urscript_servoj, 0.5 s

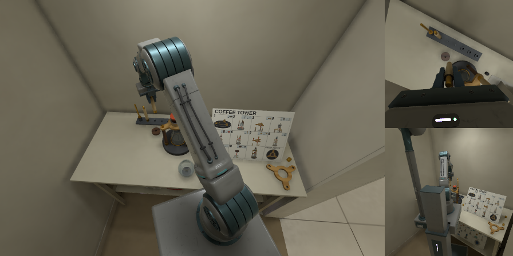R joints -14 42 -6 81 5 48 0, 678 114 280, 14 2 -99, 13 -99 0, 19. Torso joints 597. Base. Head -19 52. Camera -5 125 861, 58 -21 -79, -33 -94 0
servoj([-0.2473, 0.7387, -0.0992, 1.4196, 0.0812, 0.8426, -0.0044])
rq_move(211)
set_torso([0.597])
set_base([0.000, 0.000, 0.0000])
set_head([-0.3377, 0.9033])

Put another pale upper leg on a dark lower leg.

servoj([-0.2882, 0.4575, -0.1181, 1.7785, 0.0562, 0.7748, 0.0354])
rq_move(255)
set_base([0.000, 0.000, 0.0001])
